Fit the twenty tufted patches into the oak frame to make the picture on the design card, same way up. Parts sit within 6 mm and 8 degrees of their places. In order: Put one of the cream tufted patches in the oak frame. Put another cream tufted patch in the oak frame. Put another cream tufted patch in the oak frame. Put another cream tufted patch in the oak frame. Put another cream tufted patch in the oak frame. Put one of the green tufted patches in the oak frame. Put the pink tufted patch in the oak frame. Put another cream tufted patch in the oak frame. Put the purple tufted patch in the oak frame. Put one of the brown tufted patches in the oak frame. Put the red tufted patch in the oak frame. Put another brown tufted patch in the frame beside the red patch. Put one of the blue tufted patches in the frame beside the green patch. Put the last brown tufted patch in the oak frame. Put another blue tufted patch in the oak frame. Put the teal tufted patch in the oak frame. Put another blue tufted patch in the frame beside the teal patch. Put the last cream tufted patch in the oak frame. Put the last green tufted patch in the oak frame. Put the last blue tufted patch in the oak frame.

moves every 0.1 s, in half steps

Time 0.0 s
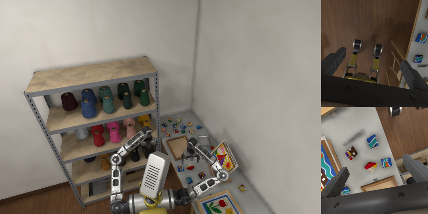C535 R553805492500600500401500486110e601783449 L473790508500600500599500514110e421768470

hold
R500496500 L500496500
R500488500e500488500 L500488500e500488500
R500474500e500474500 L500474500e498474500
R500464500e500462500 L500462500e500462500
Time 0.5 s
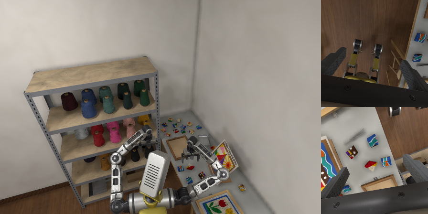C535 R553801492500600500401500486110e601780450 L473785508500600500599500514110e421765470

R500456500e498458500 L500454500e504458499
R500452500e498456500 L500452500e506458499
R500454500e498458500 L500454500e504458497
R500460500e500460500 L500462500e500460500
R500462500e500462500 L500464500e498462500
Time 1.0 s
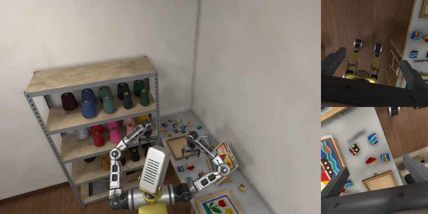C535 R553788492500600500401500486110e601769450 L473773508500600500599500514110e422753470

R500462500e500462500 L500462500e500462500
R500462500e500462500 L500462500e500462500
R500462500e500462500 L500462500e500462500
R500462500e500462500 L500462500e500462500
R500462500e500462500 L500462500e500462500
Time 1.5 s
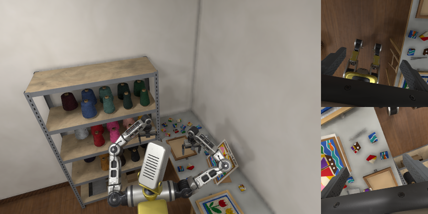C535 R553778492500600500401500486110e601758450 L473762508500600500599500514110e422742470

R500462500e500462500 L500462500e498462500
R500462500e500462500 L500462500e498462500
R500464500e500462500 L500462500e498462500
R500462500e500462500 L500462500e498460500
R500466500e502462500 L500466500e496462501
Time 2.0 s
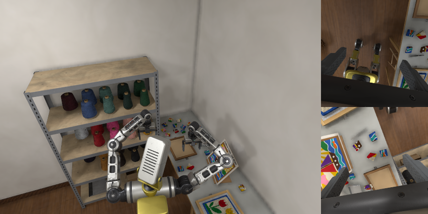C535 R553767492500600500401500486110e601747450 L473752508500600500599500514110e422731470

R500476500e504470499 L500476500e493468503
hold
hold
hold
hold
L500498500
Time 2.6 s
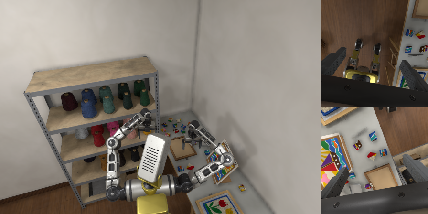C535 R553765492500600500401500486110e601743450 L473750508500600500599500514110e421728471

hold
L516484507506500491500e502486489
L535466514516500479500e501478482
L557438520526500463500e501476482
L574410527534500451500e501478482
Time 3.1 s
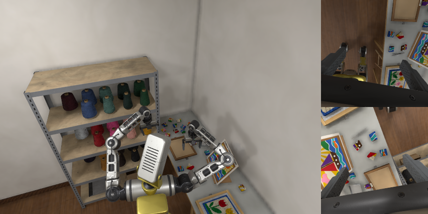C535 R554765492500600500401500486110e601743450 L483739511521597514597477513110e421724468

L578386526536500444500e501478482
L577374518538500442500e501484486
L569362510538502442500e501486484
L559350501538504444500e503482481
L549340491538504444500e500478478
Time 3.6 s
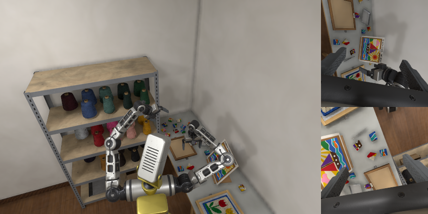C535 R553765492500600500401500486110e601743450 L502702514565563543571430494110e423719462

L539334482538504442500e500478476
L527328471536504442500e500480476
L515326461536506442500e502480475
L503324449536506442500e499480474
L490324437536506442500e501482473
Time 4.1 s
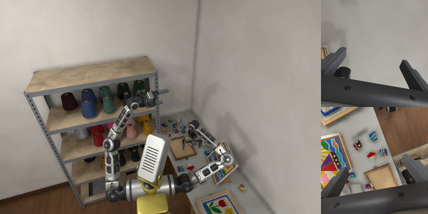C535 R553765492500600500401500486110e601743450 L506655503586504550525410464110e424713455

L476328425534508443500e499482474
L465334419534508443500e499482472
L451340411534508441500e499482472
L439348401532510441500e501484471
L425360394532510443500e498484470
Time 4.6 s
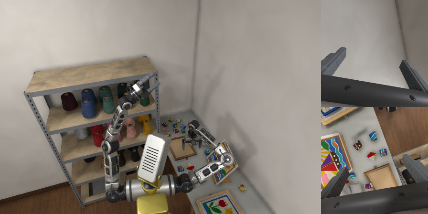C535 R554765492500600500401500486110e601743450 L494611479576445535475426438110e424707447

L414370390532510443500e502484467
L402384388530512442500
L396398387528512442500
L387412385528512444500
L383428385528514444500e496484454
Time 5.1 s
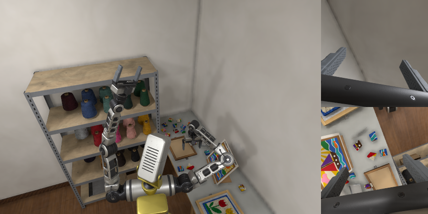C535 R554765492500600500401500486110e601743450 L465583448537408508438469428110e424703437

L390446398525512449500e496486456
L401464415520510456500e502490467
L426480441514508467500
L452490462508506478500
L476496480504504489500
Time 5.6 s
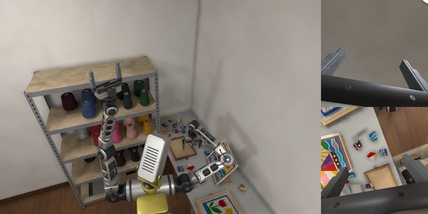C535 R553765492500600500401500486110e601743450 L444576430506400493428501431110e424700429

L493498493
hold
hold
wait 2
B501500500
B507500500
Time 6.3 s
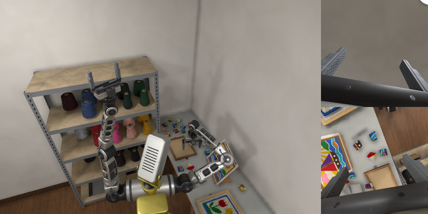C535 R553765492500600500401500486110e601743450 L444576429506400492427501431110e424700429

B516500499
B525500498
B533500497
B541500497
B549500497
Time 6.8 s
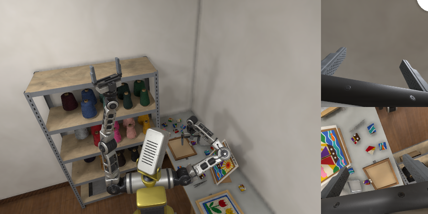C535 R552765506500600500401500487110e599743464 L442575444506400492427501432110e423700444

B555500496
B559500496
B563499496
B566499496
R500500502 B568500495
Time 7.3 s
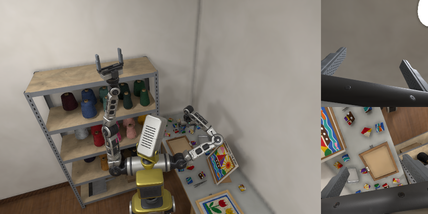C535 R549765539500600500401500488110e596743495 L439575478506400492426501433110e419700478

B568500495
B566500495
B564500496
B561500496
B556499496
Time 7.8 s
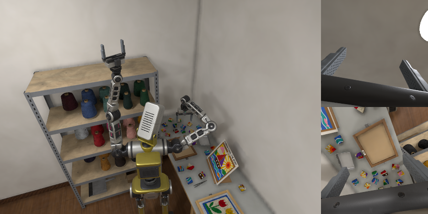C535 R547765574500600500401500490110e592743530 L435576516505400492425501434110e415700516

B550499496
B544500497
B537500497
B529500498
B520500499
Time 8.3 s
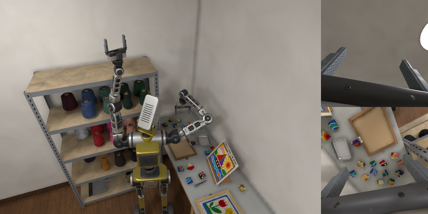C535 R546765597500600500400500491110e591743551 L433576540505400492424501435110e413700540

B510500499
B503500504
B500500517
B499500531
R498500502 B500500537
